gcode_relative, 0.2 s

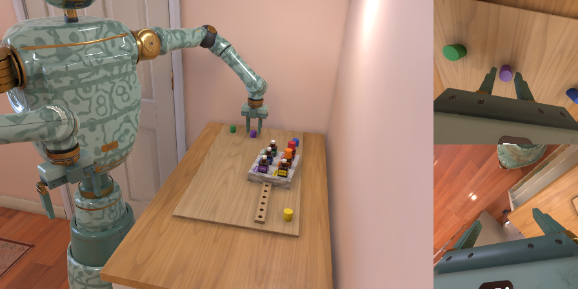R 345 -223 1028, 0 0 -100, 0 100 0, 110. L 266 638 904, -1 0 -100, 92 39 -1, 39. Base. Camera 1047 -494 1526, -59 67 -45, 75 66 0

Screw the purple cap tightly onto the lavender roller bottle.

T2 G91 G1 X0.7 Y-0.2 Z-4.0
